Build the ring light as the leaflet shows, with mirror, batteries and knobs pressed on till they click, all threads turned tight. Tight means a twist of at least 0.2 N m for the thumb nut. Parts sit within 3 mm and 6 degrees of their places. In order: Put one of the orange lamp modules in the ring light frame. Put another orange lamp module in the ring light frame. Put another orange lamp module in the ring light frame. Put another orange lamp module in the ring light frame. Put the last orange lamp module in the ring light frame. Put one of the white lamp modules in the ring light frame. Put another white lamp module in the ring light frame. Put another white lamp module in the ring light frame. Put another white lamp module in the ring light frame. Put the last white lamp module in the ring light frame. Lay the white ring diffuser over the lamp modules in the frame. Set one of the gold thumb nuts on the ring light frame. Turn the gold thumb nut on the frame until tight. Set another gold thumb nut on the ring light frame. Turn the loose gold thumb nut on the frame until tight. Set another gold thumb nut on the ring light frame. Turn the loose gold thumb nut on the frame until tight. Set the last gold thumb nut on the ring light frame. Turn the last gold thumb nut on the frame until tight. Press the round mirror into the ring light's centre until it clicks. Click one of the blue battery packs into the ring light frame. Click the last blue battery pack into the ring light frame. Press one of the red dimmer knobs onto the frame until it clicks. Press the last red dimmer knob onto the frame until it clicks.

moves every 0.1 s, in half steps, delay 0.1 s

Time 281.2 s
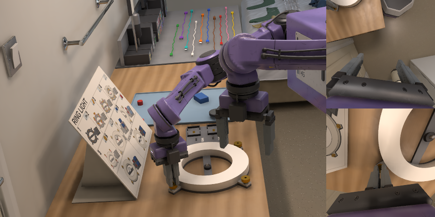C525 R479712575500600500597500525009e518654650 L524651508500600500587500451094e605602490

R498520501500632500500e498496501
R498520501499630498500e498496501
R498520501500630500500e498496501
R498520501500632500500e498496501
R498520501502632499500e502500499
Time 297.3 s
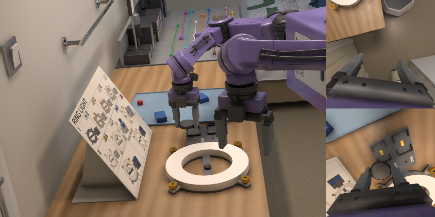C525 R493705649501600500596500473053e533648722 L523652508500600500587500451094e605601490

R519500364498482501500e438520400
R532502366498482501500e446518398
R539500368500482500500e452508396
R543500366500482500500e459508393
R544500370498484501500e467506391
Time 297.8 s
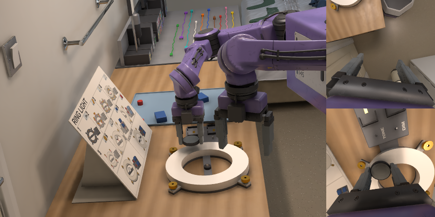C525 R496705620500600500599500487053e519652700 L523652508500600500587500451094e605602491

R540504378498484501500e476508394
R535510399498486501500e486510412
R526516424e494514430
R516518457498494501500
R505518482
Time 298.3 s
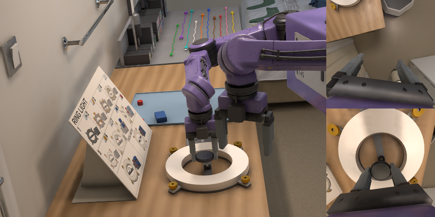C525 R504706595500600500600500498053e514653679 L523652508500600500587500451094e605601491

R501512497
R500508500
hold
R500502500
hold
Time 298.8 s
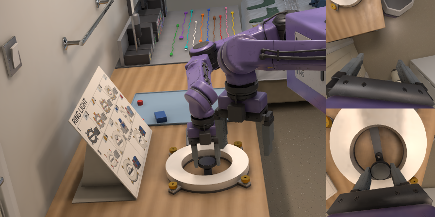C525 R505709593500600500600500499053e514655677 L523652508500600500587500451094e605601490

hold
R499500504
R501500508
R500500513
R500500515
R500500515
